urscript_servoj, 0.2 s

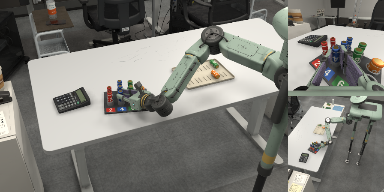R joints -19 95 -117 103 15 -88 -62, 632 538 64, 87 42 -28, 43 -90 0, 21. Torso joints 611. Base. Camera -512 848 956, 75 -27 -61, -35 -94 -1
servoj([-0.3317, 1.6494, -2.0504, 1.8038, 0.2635, -1.5308, -1.0765])
rq_move(210)
set_torso([0.611])
set_base([0.000, 0.000, 0.0000])

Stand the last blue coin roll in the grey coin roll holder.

rq_move(184)
set_base([0.000, 0.000, 0.0001])
